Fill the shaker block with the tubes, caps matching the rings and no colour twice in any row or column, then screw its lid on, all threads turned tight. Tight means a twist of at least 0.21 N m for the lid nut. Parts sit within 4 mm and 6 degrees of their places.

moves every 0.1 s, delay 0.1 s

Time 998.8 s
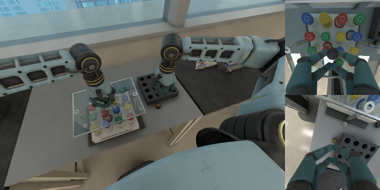C554 R526610333500600500439500579000t519495630i519508631m481505630r481492631e599551311 L463609317500600500595500532019t519518630i519482630m481492629r481502628e409541264

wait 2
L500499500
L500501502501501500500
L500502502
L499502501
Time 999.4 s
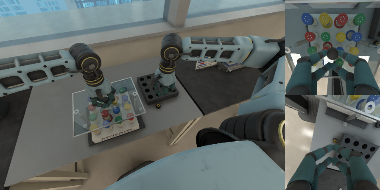C554 R526610333500600500439500579000t519495630i519508631m481505630r481492631e599551311 L463610318500600500595500531019t519518630i519482630m481492629r481502628e409541265

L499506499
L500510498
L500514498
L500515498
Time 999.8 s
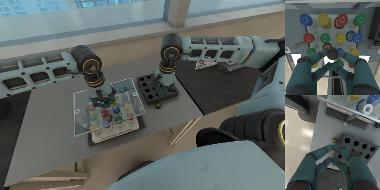C554 R526610333500600500439500579000t519495630i519508631m481505630r481492631e599551311 L463612318500600500595500531019t519518630i519482630m481492629r481502628e409542265

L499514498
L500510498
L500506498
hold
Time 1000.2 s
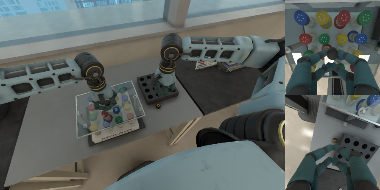C554 R526610333500600500439500579000t519495630i519508631m481505630r481492631e599551311 L463617318500600500595500531019t519518630i519482630m481492629r481502628e409545266

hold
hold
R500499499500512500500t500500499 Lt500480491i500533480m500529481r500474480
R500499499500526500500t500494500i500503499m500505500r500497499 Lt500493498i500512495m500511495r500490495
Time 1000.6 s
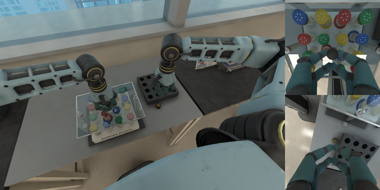C554 R526610333500600500439500579000t519495630i519508631m481505630r481492631e599551311 L463618318500600500595500531019t519518630i519482630m481492629r481502628e409545266

R500499498501541500500t500481502i500516501m500517502r500485501 Lt500501500i500499500m500499500r500501500
R500499498501550500500t500474501i500524501m500525501r500478501e500497500 Lt500503500i500497500m500497500r500503500
R500499498501557500500m500522500r500480500 L500497499t500504500i500495500m500495500r500505500
R499499499500560500500i500513499 L500496499t500508500i500492500m500487501r500518501
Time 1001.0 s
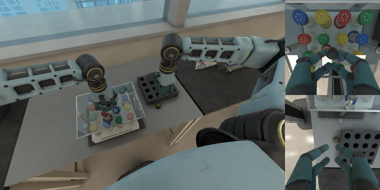C554 R526610333500600500473500596024t519479632i519519632m481518632r481481631e599551311 L463618318500600500595500531024t519521630i519480631m481490630r481504629e409545266

R499499499500561500500t500497499i500505499m500506499 L499486499m500487501r500518502
R499499499500559500500m500502500r500498500 L499475499t500502500i500498500m500489501r500516501
R500499498500553500500t499501500 L499466498t500498501r500509501
R500499498501544500500i500499500r500501500 L500465498
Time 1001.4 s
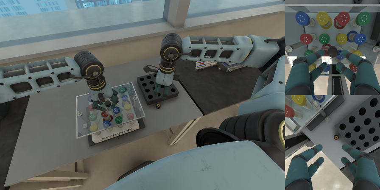C554 R526610333500600500548500588047t519468630i519531631m481531631r481469631e599551311 L463613318500600501595500531037t519527630i519473631m481477631r481522631e409542265

R500499498501529500500m500499500r500501500 L500475498m500498500
Rt500501500
Ri500499500
Ri500499500 L499499499
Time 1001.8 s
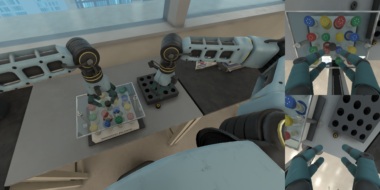C554 R526610333500600500573500568045t518469631i519531631m481531631r481470631e599551311 L463605318500600501595500531034t519525631i519474631m481475631r481525631e409540264

hold
hold
B500500496
B500497486
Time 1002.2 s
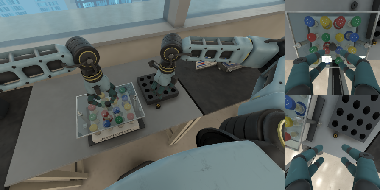C554 R526610333500600500574500568044t518470631i519530631m481530631r481470631e599551311 L463605318500600500595500531034t519525631i519474631m481475631r481525631e409540264

B501494470
B501490454
B501487441
B501485432
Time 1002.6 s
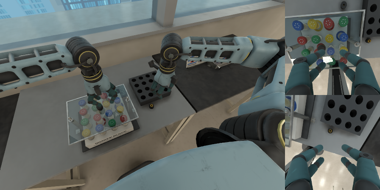C554 R526610333501600501574499568044t518470631i519530631m481530631r481470631e597551313 L463605318500600501595500531034t519525631i519474631m481475631r481525631e408540262

B502484427
B501484425
B501485428
B501486434
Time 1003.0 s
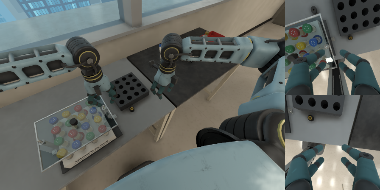C554 R526610333500600500574500568044t518470631i519530631m481530631r481470631e596551313 L463605318500600500595500531034t519525631i519474631m481475631r481525631e407540261

B501488444
B501491457
B501494473
hold
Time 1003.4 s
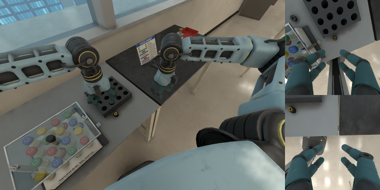C554 R526610333500600500573500568044t518470631i519530631m481530631r481470631e597551312 L463605318500600500595500531034t519525631i519474631m481475631r481525631e407540263

hold
hold
hold
hold
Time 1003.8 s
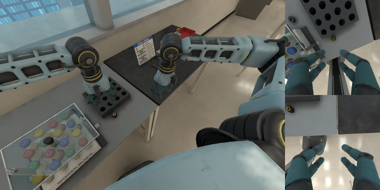C554 R526610333500600501573499568044t518470631i519530631m481530631r481470631e600551312 L463605318500600501595500531034t519525631i519474631m481475631r481525631e409540264

hold
hold
hold
R498499498500502500500 L497500498
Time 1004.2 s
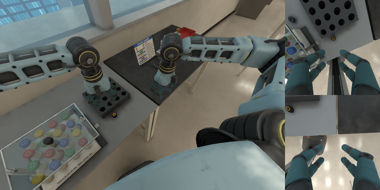C554 R526610333500600500574500568044t518470631i519530631m481530631r481470631e599551311 L463605318500600500595500531034t519525631i519474631m481475631r481525631e409540264

R495501497500509500500 L489501500500496500500i500501500m500501500
R491502497500519500500 L479503502500492500500
R484504495500529500500 L463506506500487500500
R477506494500536500500 L449508508500484500500
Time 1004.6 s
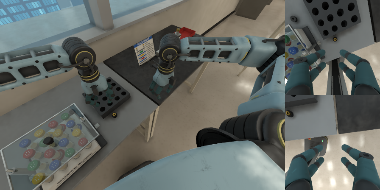C554 R524611333500600500582500558044t518470631i519530631m481530631r481470631e598551312 L459606319500600500593500536033t519525631i519475631m481475631r481525631e407540263

R471508492501543500500 L439510510500482500500
R467509492501547500500 L436510510500480500500
R464510491501552501500e467496520 L435510510500479500500
R463510491501555501500e463496520 L435510510500479500500
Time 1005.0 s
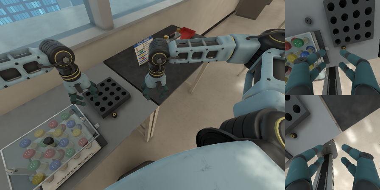C554 R515614331501600500599499513044t518470631i519530631m481530631r481470631e591550318 L440609323501600500584500554033t519525631i519475631m481476631r481525631e401542258

R462510490500558501500e463495518 L434510510500480500500
R462510490500560501500 L435511511500481501500
R462511490500561501500 L437514510500484501500
R463510491501562501500 L443519509501487501500
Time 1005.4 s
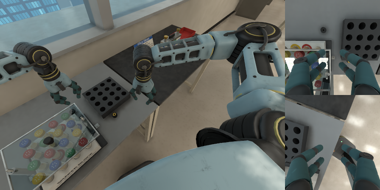C554 R503617328501600500586500449044t518470631i519530631m481530631r481470631e579549324 L418613327501600499569500572033t519525631i519475631m481476631r481525631e396545255

R463511491501562501500 L456532507501491501500
R463510491501562501500 L471546504
R462511491500560501500e459504507 L485556502
R462510491500559501500e459504505 L494558501
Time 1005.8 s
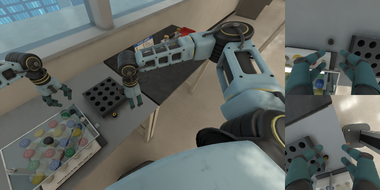C554 R488621326501600501523500403044t518470631i519530631m481530631r481470631e563550329 L403626330501600500561500579033t519525631i519475631m481476631r481525631e396554255

R463511491500555501500e460505503 L499551500
R463511490501552501500e460506500 L501539499
R464512490501547501500 L502523499e506512506
R466513491501543501500
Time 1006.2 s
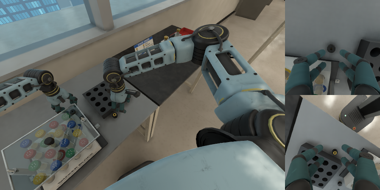C554 R477625323501600500469501405044t518470631i519530631m481530631r481470631e552552330 L403641330500600500561500579033t519525631i519475631m481476631r481525631e398560257

R471515493500536501500 L501501499
R479521494500529501500
R488524497500519501500
R495525498
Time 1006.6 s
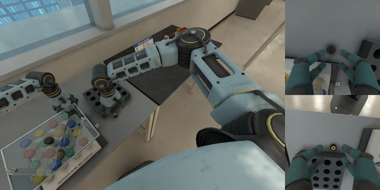C554 R468631321501600500433501425044t518470631i519530631m481530631r481470631e541554329 L403642330500600500561500579033t519525631i519475631m481476631r481525631e399561258

R499521499
R500516499
R501509499
R501504499
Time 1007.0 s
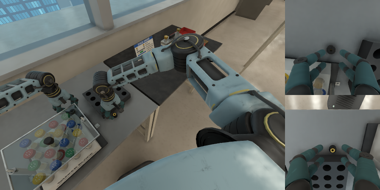C554 R467638321500600500430500429044t518470631i519530631m481530631r481470631e539558328 L403642330500600500561500579033t519525631i519475631m481476631r481525631e399561257

hold
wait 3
R502500500 L502499500
hold
hold
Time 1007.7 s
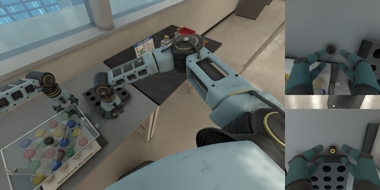C554 R467639321500600500430500429044t518470631i519530631m481530631r481470631e539559328 L403642330500600500561500579033t519525631i519475631m481476631r481525631e399561258

L502500499
hold
hold
R501507499 L501499499
R501515499
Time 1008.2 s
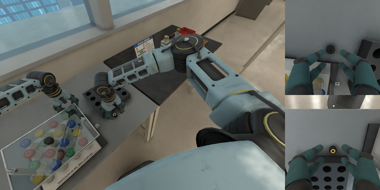C554 R467639321500600500430500429044t518470631i519530631m481530631r481470631e539559328 L403642330500600500561500579033t519525631i519475631m481476631r481525631e399561258

R500525499
R500530498
R500527498
R500522498
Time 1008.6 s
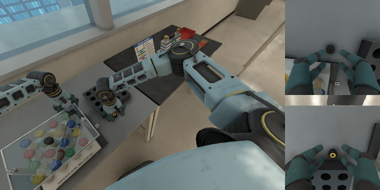C554 R467647321501600500430501429044t518470631i519530631m481530631r481470631e537562328 L403642330500600500561500579033t519525631i519475631m481476631r481525631e399561258

R500517499
R500514499
hold
R501504499
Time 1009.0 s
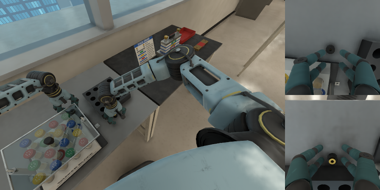C554 R467653321500600500430501429044t518470631i519530631m481530631r481470631e536566327 L403642330500600500561500579033t519525631i519475631m481476631r481525631e399561258

hold
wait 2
R501498500t500505500i500495500m500495500r500505500
hold
Ri500495500
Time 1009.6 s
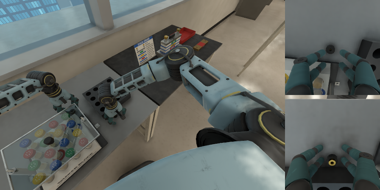C554 R467654321500600500430500429040t518472631i519528631m481528631r481471631e536567327 L403642330500600500561500579033t519525631i519475631m481476631r481525631e399561258

Rt500504500i500495500m500495500r500505500
R501499499t500504500i500495500m500495500r500505500
Rt500504500i500495500
Rt500504500i500495500m500495500r500505500
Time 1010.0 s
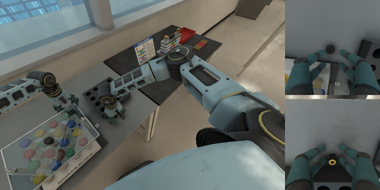C554 R467653321500600500430501429031t518476631i519523631m481524631r481476631e536567327 L403642330500600500561500579033t519525631i519475631m481476631r481525631e399561258

Rt500504500i500495500m500495500r500504500
R501500499t500504500i500495500r500505500
Rt500504500i500495500m500501500r500499500
Rt500504501i500495500m500501500
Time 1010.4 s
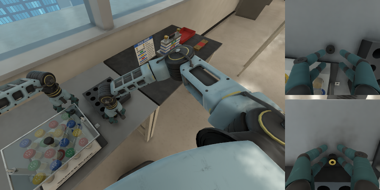C554 R467653321500600500430501429021t518481631i519518631m481520631r481479631e536567327 L403642330500600500561500579033t519525631i519475631m481476631r481525631e399561258

Rt500504501i500495500
Rt500505500i500495500
Rt500506500i500495500
R500500499t500506500i500495500
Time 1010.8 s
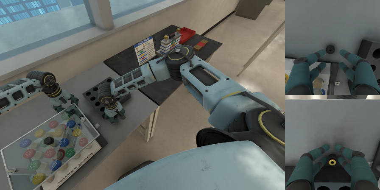C554 R467653321500600500430501429010t518486632i519512631m481522631r481478631e536567327 L403642330500600500561500579033t519525631i519475631m481476631r481525631e399561258

Rt500506500i500495500
Rt500506500i500495500
Rt500503499i500496499m500494499r500505499
R501500500t500507496i500490495m500487496r500513496
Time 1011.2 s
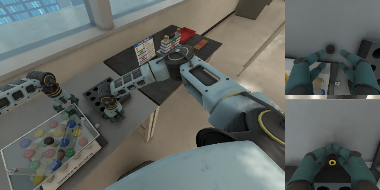C554 R467654321500600500430501429000t518493632i519507631m481522631r481478631e536567327 L403642330500600500561500579033t519525631i519475631m481476631r481525631e399561258

Rt500502499i500497499m500497500r500502500
Rt500506498i500492497m500493498r500506498
R501500499t500510496i500485493m500486495r500514495
Rt500514493i500480489m500480492r500520492
Ri500480489
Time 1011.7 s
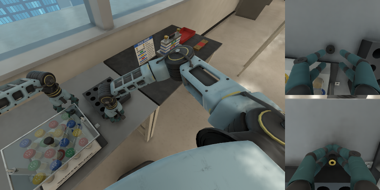C554 R467654321500600500430500429000t518495631i519506631m481519631r481480631e536567327 L403642330500600500561500579033t519525631i519475631m481476631r481525631e399561258

Rr500519493
Rt500510495i500484492m500485494r500515495
R502496499t500503499i500495498m500495499r500505499
R502489498t500502499i500496498m500496499r500503499
R503482498t500501499i500496498r500504499
R504478497
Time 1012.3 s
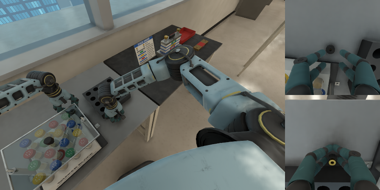C554 R467653321500600500430501429000t518495631i519507631m481519631r481479631e536566327 L403642330500600500561500579033t519525631i519475631m481476631r481525631e399561258

R505477497500495500500
R508478498500487500500i500496498
R512480499500478500500
R515482500500471500500
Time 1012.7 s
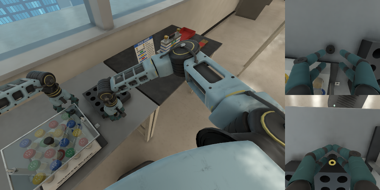C554 R469645320500600501436501423000t518494631i519506631m481519631r481479631e540561328 L403642330500600500561500579033t519525631i519475631m481476631r481525631e399561258

R515485500500466500500
R513489502500462499500
R510493503499459499500
R507495504500456499500i500497498
